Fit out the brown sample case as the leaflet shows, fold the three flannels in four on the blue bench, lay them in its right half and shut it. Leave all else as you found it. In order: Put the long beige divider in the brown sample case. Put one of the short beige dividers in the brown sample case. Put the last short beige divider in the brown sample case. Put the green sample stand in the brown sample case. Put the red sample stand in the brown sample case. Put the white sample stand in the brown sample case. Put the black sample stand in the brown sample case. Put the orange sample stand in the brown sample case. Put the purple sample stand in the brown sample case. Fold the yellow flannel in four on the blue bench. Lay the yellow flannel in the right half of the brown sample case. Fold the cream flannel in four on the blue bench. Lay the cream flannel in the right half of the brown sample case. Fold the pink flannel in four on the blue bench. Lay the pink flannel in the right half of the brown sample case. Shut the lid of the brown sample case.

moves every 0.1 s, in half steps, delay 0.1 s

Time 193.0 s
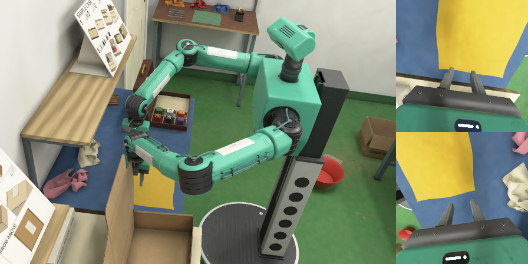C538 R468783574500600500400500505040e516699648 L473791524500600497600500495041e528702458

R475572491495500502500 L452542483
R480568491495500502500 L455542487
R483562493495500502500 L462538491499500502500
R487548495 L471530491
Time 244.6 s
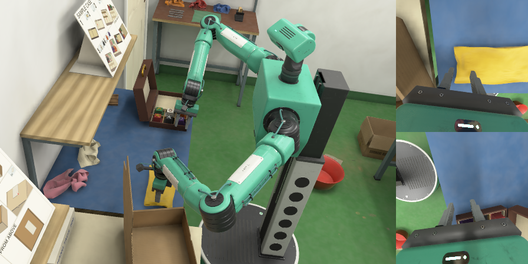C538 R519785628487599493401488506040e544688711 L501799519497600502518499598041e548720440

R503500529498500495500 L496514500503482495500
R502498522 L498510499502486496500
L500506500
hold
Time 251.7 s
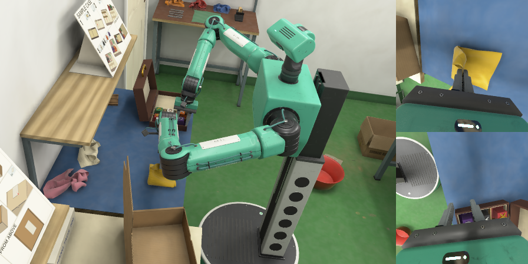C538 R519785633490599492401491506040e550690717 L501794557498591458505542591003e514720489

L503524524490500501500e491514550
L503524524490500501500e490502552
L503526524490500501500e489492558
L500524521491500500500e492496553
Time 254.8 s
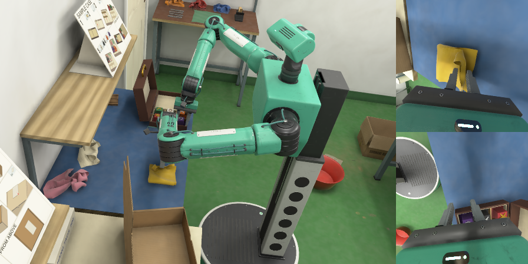C538 R519785634490599492401491506040e550691717 L501804571497587451504549587022e510723511

L504504527526500498500
L504502530527500501500
L504502530525500500500
L503500524522500498500
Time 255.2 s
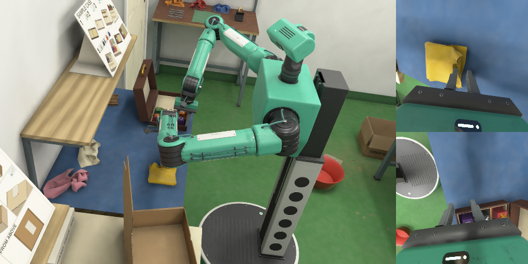C538 R519785633490599492401491506040e550691717 L501805578498594467505533594022e511725507

L503498515517500498500
L502492508512500499500
L501488503509500500500e499492488
L502480501509500500500
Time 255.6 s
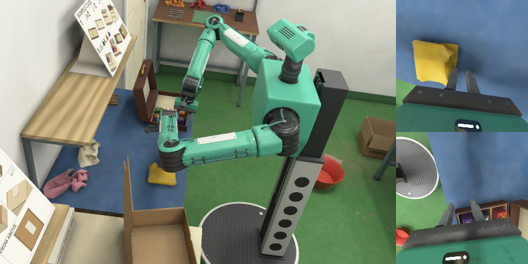C538 R519785634490599492401491506040e551691717 L502804581499597478505522597022e512726503

L502474501509500500500
L502470501507500499500
L502470501505500498500
L503474499504502500500
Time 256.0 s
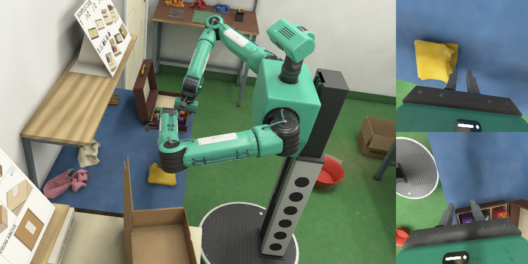C538 R519785634490599492401491506040e551691717 L501799581499599483505517598022e512723500

L503478499504500500500
hold
L501496498500500500500
hold
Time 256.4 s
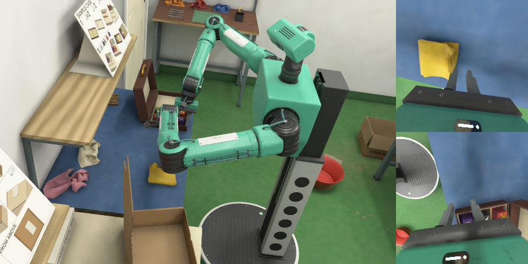C538 R519785634490599492401491506040e551691717 L502795582499599486505514599022e512722499

hold
R500496496500494500500 L496496491502500501519
R499494493500488500500e490492490 L490492481504500505500
R499494488500482500500 L481490472507500508500
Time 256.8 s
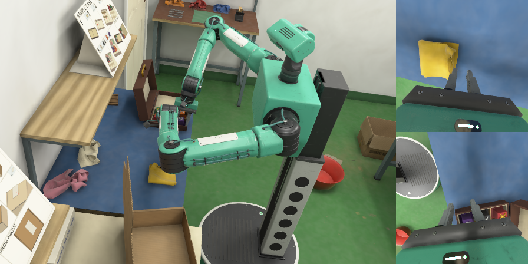C538 R519785633490599492401491504040e550691717 L501795581499599486505514599034e512722498

R499496486500478500500 L475488466507500508500
R498496483502474501500 L468490462507500508500
R495494479502472501500 L464486462509502509500
R494496477502472501500 L463486464510502510500
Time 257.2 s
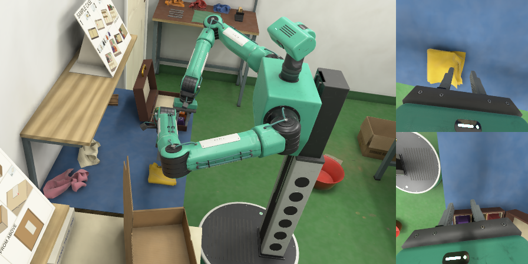C538 R518784630492599491402491485040e547689714 L494793574492599491505509599041e515719487

R494496477502472501500 L463488467510502510500
R495496475500470500500 L462490470510500510500
R495496472500470500500 L460490474509500509500
R492498473502472501500e475494471 L459492475505500512500
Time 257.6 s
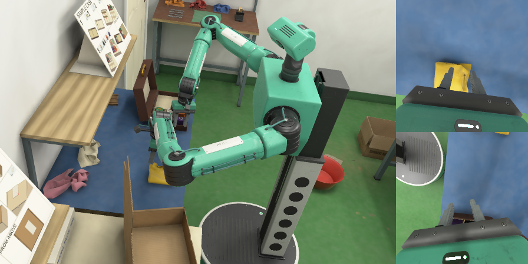C538 R517784625494599490407491464040e543688710 L486791567485599499505502600041e518718478

R493500471502472501500e474494468 L459492475504500514500e508492481
R492500468502472501500 L454492475502500513500e505490487
R489500465502472501500 L451492478500500513500e503490490
R489504462502472501500 L450494480501500514500
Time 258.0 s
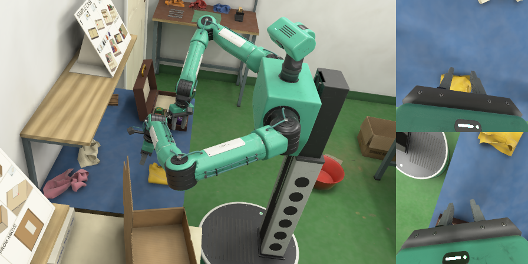C538 R515784620496599490415491448040e539687705 L477790562477597501505500600041e519717475

R490506460500472500500 L447492481501500514500
R489504458500472500500 L445492484501500514500
R490504456502472501500 L448492488500500513500
R489506453502472501500 L447494492500500513500
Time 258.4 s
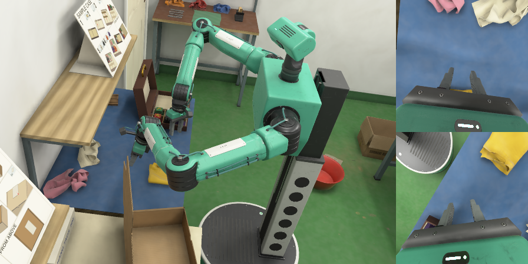C538 R512785611498599490428491431040e533688697 L466789558468595502505500600041e520716474

R487508452502470501500 L446494494502500513500e494498511
R487510452501470503500 L448496499502500513500
R488508450501472503500e474508447 L449496502501500512500
R490508451502472501500 L452498504499500511500
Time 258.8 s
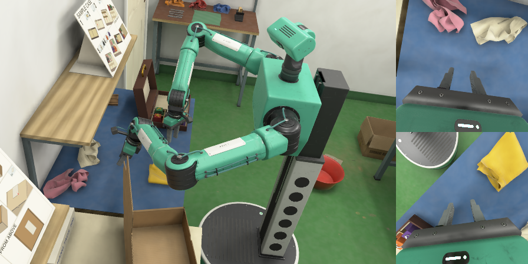C538 R509788600499600491447492415040e525690684 L452788556458591502505500600041e518716476

R490510451502472501500 L452498506500500509500
R488514450501472503500 L451500507502500508500
R489516449501472503500 L449502507502500508500e488502530
R488520446502472501500 L451502507500500509500e490504531
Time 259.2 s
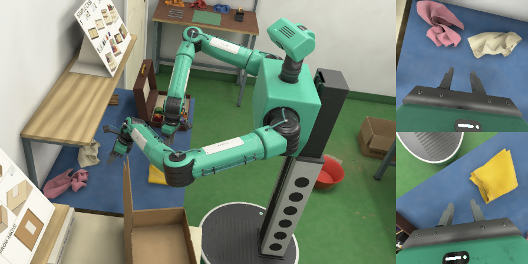C538 R506791589500600492466493406040e521693673 L441788558453588503505499600041e516717481

R488522446502472501500 L450502509500500509500e487506536
R490524447503474504500 L453504511501500507500e490512535
R491522450503476504500 L456502510501500507500e490510535
R492516460501480503500 L466502509501500507500
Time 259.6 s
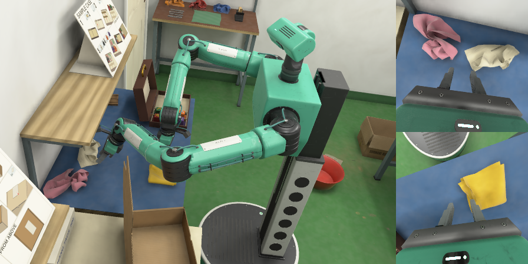C538 R503796577500600494486494401040e517698660 L430790559448586503505500600041e514719488

R496512470500486500500 L477502506499500506500
R497504485 L488498505
R500500496499498502500
hold
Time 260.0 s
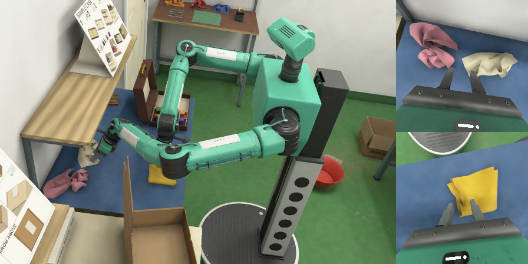C538 R502798571501600495495495400040e517700655 L425790560446584503505500600041e514719490

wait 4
L504498502
hold
hold
hold
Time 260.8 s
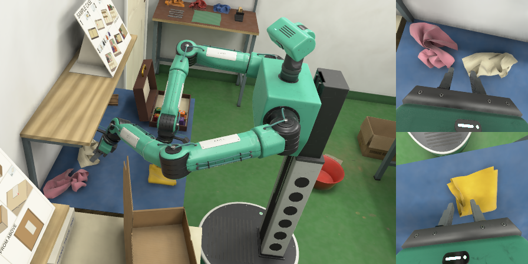C538 R502798572500600494495494400040e517700656 L425790560446584503505500600041e514719490

R504506502500500500496
R505518503
R504526502
R502526501
R502524501 L502498501
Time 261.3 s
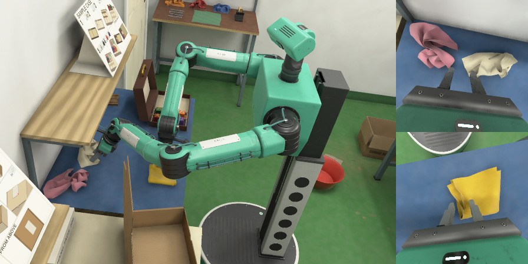C538 R502802572500600494495494400036e517702655 L425790560446584503505500600041e514719490

R502520501
R502516501
R502512501
R504510502
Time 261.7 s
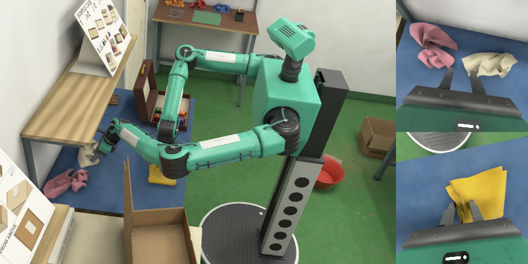C538 R502806572500600494495494400036e517706654 L425790560446584503505500600041e514719490

R504506502
hold
hold
R502504501
hold
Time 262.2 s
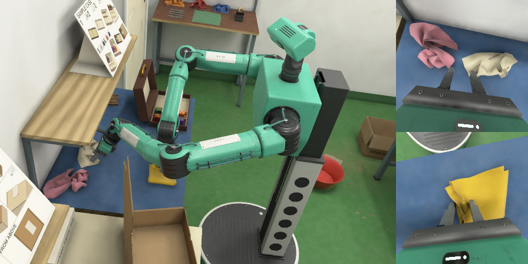C538 R502807572500600495495495400036e517706654 L425790560446584503505500600041e514719490

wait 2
R503504499500500500496
R503504495
R502502492
R504502493498500499496
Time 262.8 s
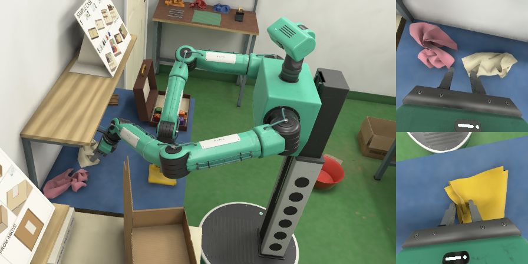C538 R502807571500600495495495400032e516706653 L425790561446584503505500600041e514719490

R503502495
R502502496500500500496
R503504495
R503504495500500500496 L502498501
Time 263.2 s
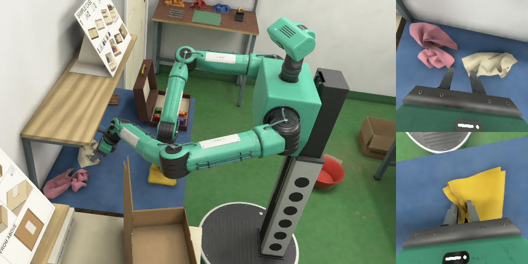C538 R502807570500600495495495400025e516706653 L425790561446584503505500600041e514719490

R503502495
R503504495500500500496
R503504495
R503504495500500500496
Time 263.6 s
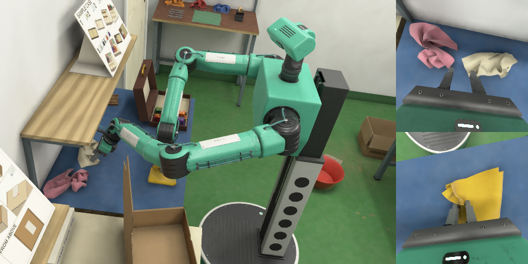C538 R502807569500600495495495400017e516707651 L425790561446584503505500600041e514719490

R503504495
R503504495500500500496
R503502495
R502504496500500500497
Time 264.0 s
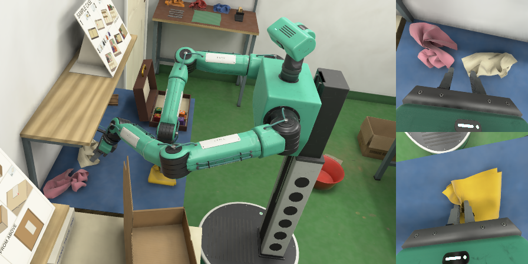C538 R502807568500600495495495400011e516707651 L425790561446584503505500600041e514719491

hold
R501504498499500502497
hold
hold
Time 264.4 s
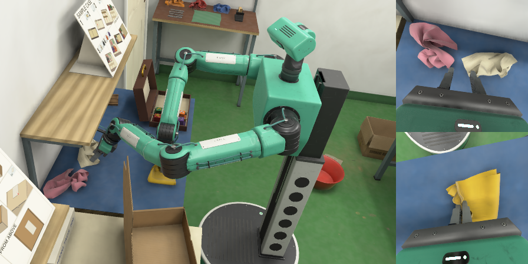C538 R502807568500600495495495400003e516707650 L425790561446584503505500600041e514719491

R502490496
R501482494
R500470491
R500458491
